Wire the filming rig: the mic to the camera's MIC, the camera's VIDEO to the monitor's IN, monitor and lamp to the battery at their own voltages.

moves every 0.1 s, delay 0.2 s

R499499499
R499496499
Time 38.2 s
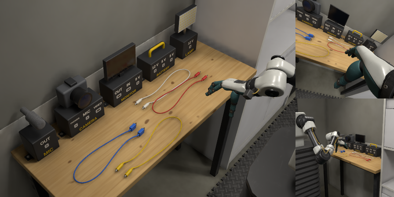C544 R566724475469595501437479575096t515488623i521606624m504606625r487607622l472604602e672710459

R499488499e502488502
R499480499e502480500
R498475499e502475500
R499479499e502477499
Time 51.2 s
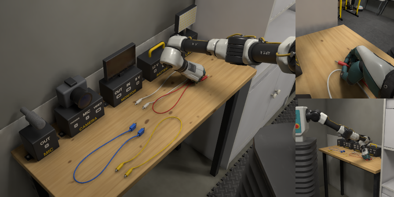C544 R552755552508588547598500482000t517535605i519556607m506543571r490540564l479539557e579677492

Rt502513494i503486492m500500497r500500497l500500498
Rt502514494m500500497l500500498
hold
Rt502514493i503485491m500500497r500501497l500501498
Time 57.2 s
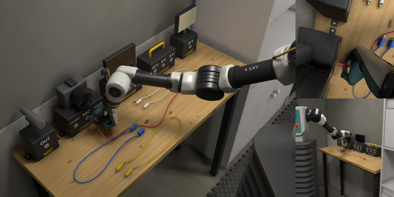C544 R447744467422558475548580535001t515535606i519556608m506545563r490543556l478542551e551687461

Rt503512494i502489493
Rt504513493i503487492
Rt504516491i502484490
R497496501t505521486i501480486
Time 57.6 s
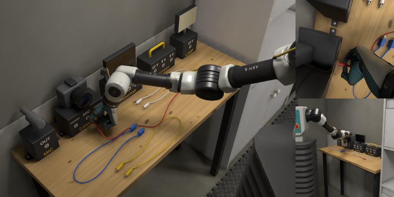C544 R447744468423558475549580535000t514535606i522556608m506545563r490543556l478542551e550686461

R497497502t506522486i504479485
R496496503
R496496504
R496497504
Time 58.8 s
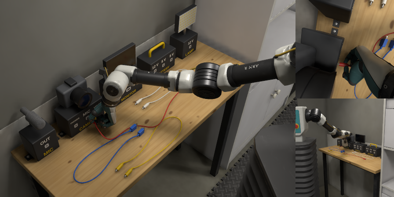C544 R446745469423558475549580535000t511537605i519556608m506545563r490543556l478542551e547684460

R492494507
R492494507
hold
hold
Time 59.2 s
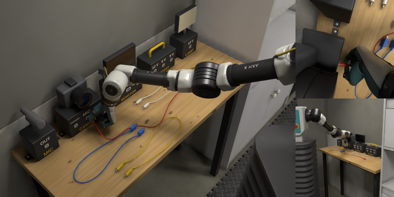C544 R445744469423558475549580535000t509537604i519556608m506545563r490543556l478542551e547683460

R491494507
R490493508
R490493508
R490493509
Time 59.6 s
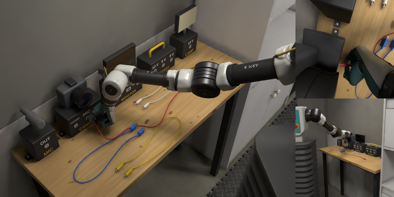C544 R445744469423559475549580535000t509538604i519556608m506545563r490543556l478542551e546682460

hold
R491493508
hold
hold
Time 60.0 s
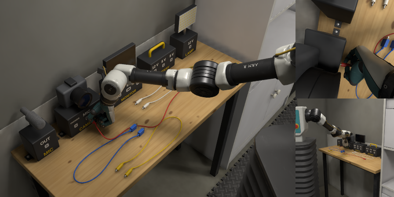C544 R444744470423559475549580535000t508538604i519556608m506545563r490543556l478542551e545681460

R497493502
R501493498
R501494498
hold
R500494499
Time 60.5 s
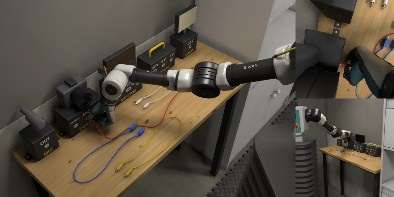C544 R445744470423558475549580535000t510537605i519556608m506545563r490543556l478542551e547683461

hold
hold
R501498499500500500500
hold
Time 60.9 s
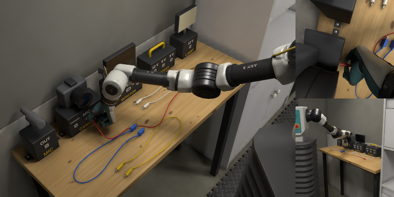C544 R445744469423558475549580535000t511537605i519556609m506545563r490543556l478542551e548684461

hold
hold
Rt507518489i504481486
Rt503508496i501491495
Rt500499500i500501500
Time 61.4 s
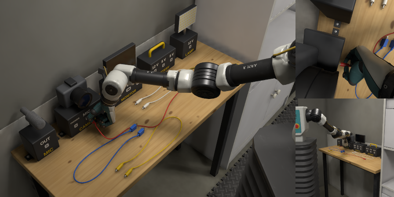C544 R445744469423558475549580535000t511537605i519556608m506545563r490543556l478542551e548684461

Rt500497500i500502500
Rt500495500i500504499
R502498499t503493501i499507499m500499504r500498503l500499503
Rt505494501m500499506r500497504
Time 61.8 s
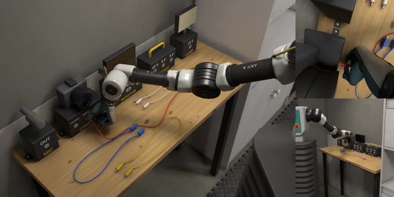C544 R445744469423558475549580535001t510535605i518558609m506545563r490543556l478542551e548684461

Rt506499501i500503500m500500506r500498507l501498506
Rm500500506l500499503
Rm500499505r500499503l500500503
Rt501501500m500499504r500500502l500500502
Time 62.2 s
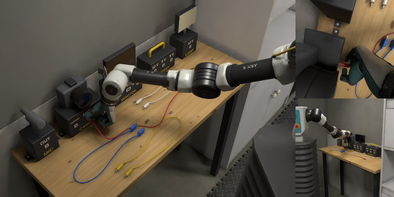C544 R445744469423558475549580535011t515528606i518564608m506544568r490540560l478540554e548684461

Rr500500502
Rt501500500r500500502
Rl501500501
R503496497r500500501
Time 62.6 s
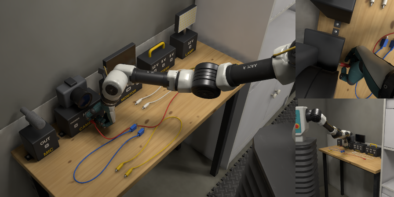C544 R445744469423558475549580535008t517530606i518564608m506543574r490540564l478540558e548684461

R506495494500500501500
R509495493l500499501
R510496493
R507497495
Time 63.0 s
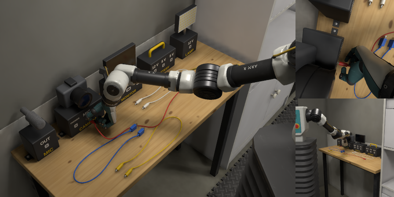C544 R446743468422558475548580535008t518530606i518564608m506543574r490540566l479540559e549685461

R503498497
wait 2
R501498499t500505500i500495500
hold
Ri500494500
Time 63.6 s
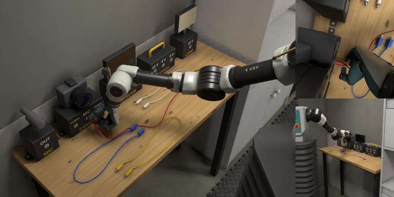C544 R448743467422558475548580535008t518530606i518564608m506543574r490540566l478539560e552688462

Ri501494500
Rt500501500i501494500
Rt500501500i501494499
Rt500499499i500498498
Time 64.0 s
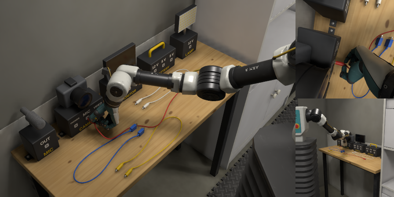C544 R448743466422558475548580535000t518535606i518558609m506543574r490540566l478539560e552688462

Rt501506496i501493495m500500498r500500498l501500498
Rt502512493i503488492m500500497r500500497
Rt502515492i503486491m500500497r500500497l501501497
Rt502515492i503485491m500500497r500500497
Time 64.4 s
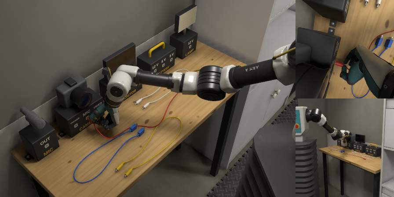C544 R448743467422558475548580535000t517534606i519555608m506543573r490540566l479539559e552688462

Ri502490495m500500497r500500497l501500498
Rt501512494i502489494m500500497r500500497l500500498
Rt499502502i499501502m500500505r500500504l500499504
Rt499503502
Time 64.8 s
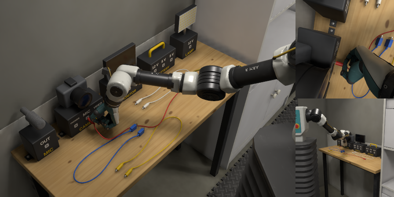C544 R448743467422558475548580535000t518539604i520550605m506543569r490540562l479540556e552688462

Rt500504501
Rt501504498i501495498m500501501r500501501l500501500
R500499500t501503497m500500498r500501498l500501498
R499499501m500500497r500500497
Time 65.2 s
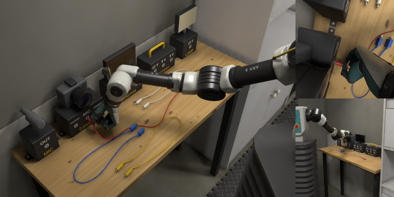C544 R448743467422558475548580535000t517540607i519552608m507543574r490540566l479539560e552688462

R499499501t501504497r500500497l500500498
R499499501t501505497i501495497m500500498l500500498
R498500502t501506497m500500498r500501498
R498500502t501507497i501494497l500501498
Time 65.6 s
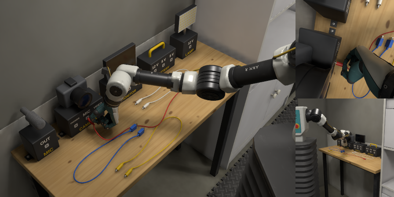C544 R448743467422558475548580535000t517540606i520550607m507543571r490540563l479540557e552687462

R498500501i501494497m500501498r500501498
Rt501508496i500494496
Rt501508496i499493495m500500498l501500499
Rt501508496i497494496m500500499r500500499
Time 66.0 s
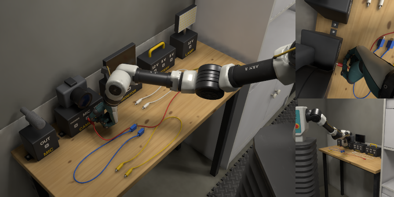C544 R447743468422558475548580535000t518540606i522550607m507544569r490541561l478540555e551686462

Rt502509496m500500499
R500500498t502509495i500492494m500500499r500500499l500500499
R499501498t501505498i499496497m500500497r500501497l500501498
R498501498t501500500i499500500
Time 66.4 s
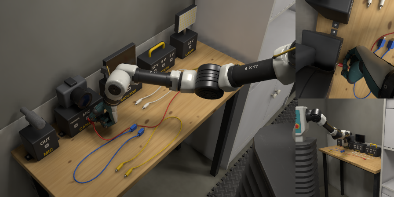C544 R447743469422558475548580535000t517541605i521550607m507544567r490541560l479540554e550686462

R498502499m500500499r499501499
R497502499t502503499i501497498m500500502r499500502l500499501
Rt502509495i502491494
Rt503512494i503488492m500501500r500500501
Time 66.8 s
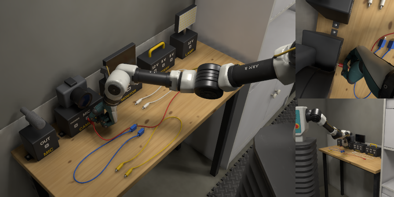C544 R447743469422558475548580535000t517540605i519551607m507544565r490542557l479541552e550685461

R499500496t502513494m500501498r500500498l500501499
Rt503513493i503487492r500501498
Rt503514493m500500498r500501498l500501498
R498500496r500501498
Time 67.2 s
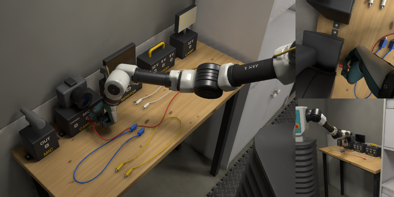C544 R446743469422557475548580535000t517541604i519551606m507545565r490542559l478541553e549685461

R497500497
R496501497i503486491m500500499
R495501497t503511494i503489493m500501498r500501498l500501499
R495501497t502506497i502493496m500501497l500501498
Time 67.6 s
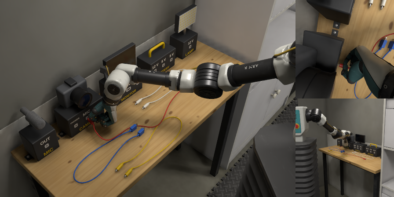C544 R446743470422558475548580535000t517541604i519551607m507545563r490543556l478542551e549685461

Rt501501500i501498499r500501498
Rt501503499i501496498m500500501r500500501l501500501
Rt502509496i502491495m500499503r500499502l501499502
Rt503514493i503487492
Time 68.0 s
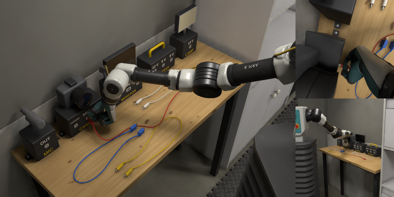C544 R445743470422558475548580535000t517540604i520551606m507546560r490544554l478543549e548684461

hold
hold
R496502496r500500499
R495502496m500500499
R494502496
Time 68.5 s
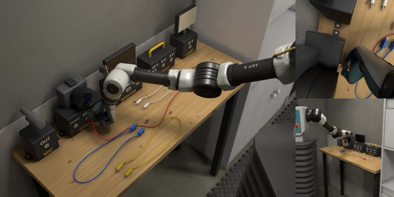C544 R445743470422558475548580535000t517541604i519551606m507545563r490543557l478542551e548684461

R495503496
hold
R496503495
hold
hold
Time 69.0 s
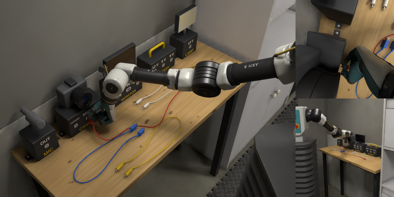C544 R445743471422557475548580535000t517541604i519551606m507545562r490543556l478542551e547683461

R495503495
R494504495
R493504496
R492504496
hold
R494505494
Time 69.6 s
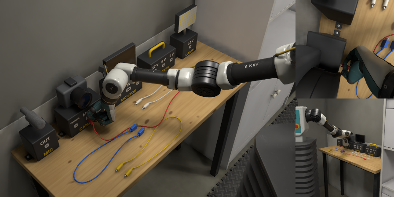C544 R445743471422557475548580535000t517541604i520551606m507545562r490543556l478542551e546682461

hold
hold
hold
hold
R495504493
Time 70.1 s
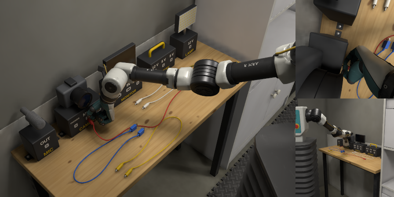C544 R444743472422557475548580535000t517541604i520551606m507545562r490543556l478542551e545681460

R496503494t502511495i502489494m500500501r500500501
R498502494t501502500i500499499m500498504r500500503l500499501
R499502494t501492504i499510502m499499506r500498507l500499505
R500502493t500490503i498513502m499499509r500498508l501498507
R501502492t500488504i498512502
R503501491t499488505i499506501m500500505r500499503l501499503
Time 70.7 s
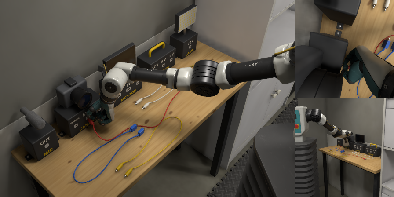C544 R444743471422557475548580535000t518541603i519552605m507543566r490542559l478541553e546682461

R506500490t498489505l500500502
R508500490r500500501l500500501
R508498492t499501500i500499500
R508498494t500503499
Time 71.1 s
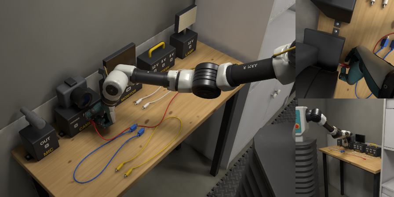C544 R445744469422558475548580535010t518528607i518564608m506543574r490540565l479539559e548684461

R507499496t500503499
R504498497t500502499
hold
R501498498
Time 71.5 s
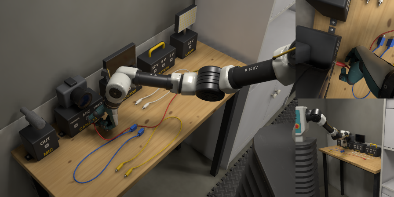C544 R448744466422558475548580535009t517529607i518564608m506543574r490540566l479539559e552687461

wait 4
R502498499
hold
hold
hold
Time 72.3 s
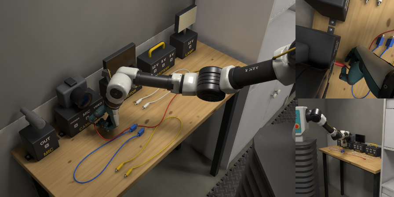C544 R448744466422558475548580535008t517530606i518564608m506543574r490540566l479539559e552688461

R502498498t500504500i500495500
R503499496
Ri501495500
Rt500502500i501495500
Rt500502500i501495500
Rt500498500i500495499
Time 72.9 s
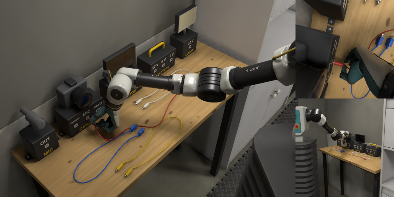C544 R449745465422558475548580535002t517534606i518559608m506543574r490540566l479539559e553689461

Rt500498500i500499499
Rt501504498i501495497m500500499r500500499l500500499
Rt501513494i502489493m500500497r500500497l500500497
Rt500504501i500497501m500501501r500500501l500500501
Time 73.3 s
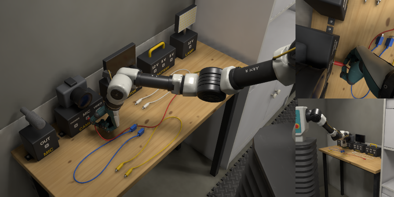C544 R449745465422558475548580535000t517534606i519554608m506543574r490540566l479539559e553689461

Rt501505497i500495498m500500501r499500500l501500500
Rt502513492i501488493m500500498r500500498l500500499
Rt503520488i504483488l501500497
R500498500m500500497r500500497
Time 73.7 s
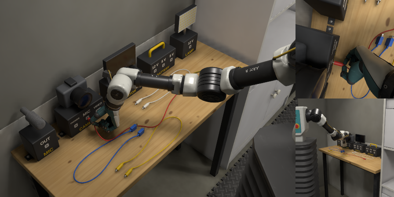C544 R449745465422558475548580535000t517536607i519552608m506543573r490540566l479539559e553689461

R499498501m500500497r500500497l501501498
R498497502i504483488m500500497l500500498
R497497503t504519487m500500497r500500497l500500498
R497497504m500500497l500500498
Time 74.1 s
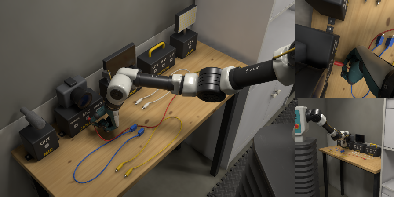C544 R449745465422558475548580535000t516537607i519552608m506543569r490540562l479540556e552688461

R496497505m500500497r500501497l500501498
R495497506
R494497506m500501498l500501498
R493496507r500501499
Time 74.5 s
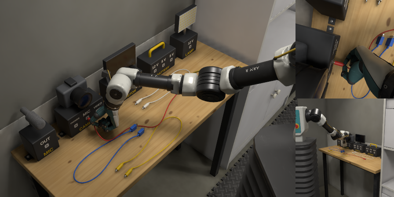C544 R448745465423558474549580535000t516537607i519552608m506543565r490540559l479540553e551687461

R492496508
hold
Rt505519488m500501499r499501499l500501500
hold
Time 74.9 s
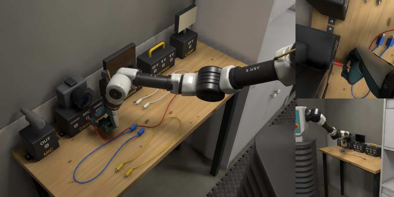C544 R448745465423558474549580535000t515538606i519552607m506544564r490542557l478541551e550687460

hold
hold
hold
hold
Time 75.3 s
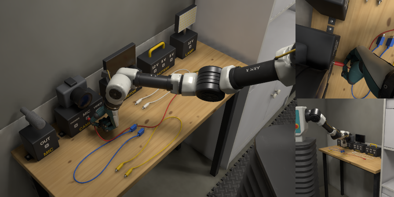C544 R448745465423558474549580534000t515538606i519552607m506545563r490542556l478542551e550687460

hold
hold
R491494508
R491493509t505520487i504482487r500501499
R490493510
R489492510
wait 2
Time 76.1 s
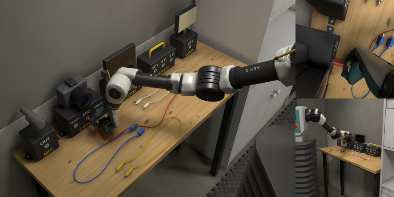C544 R448745465423559474549580534000t515538606i519552607m506545563r490543556l478542551e550686460

hold
R489492511t506522484i505478484
R488491512t506523483i505478483
R487490513
R486489514
hold
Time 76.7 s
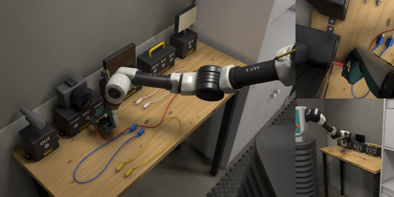C544 R448745465423559474550580534000t515539606i519553608m506545563r490543556l478542551e549686460

hold
hold
hold
R492494508t506520485i505478484
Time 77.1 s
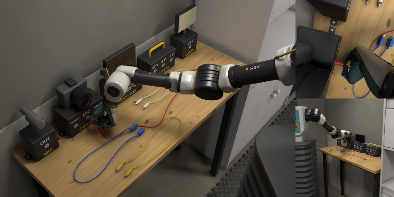C544 R447744467423559474550580534000t515539606i519553608m506545563r490543556l478542551e548685460

R494495506t506519487i505479486
R496497503t505518488i504481487
R498498501t505517488
R500498499t505516489i504482488
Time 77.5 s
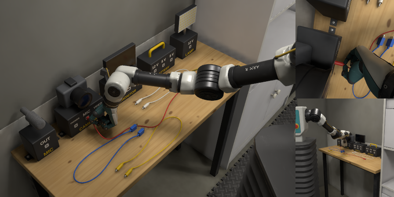C544 R447744467423558475549580534000t515539607i519553608m506545563r490543556l478542551e549685461

R502499497
R502499497
Ri504484489
hold
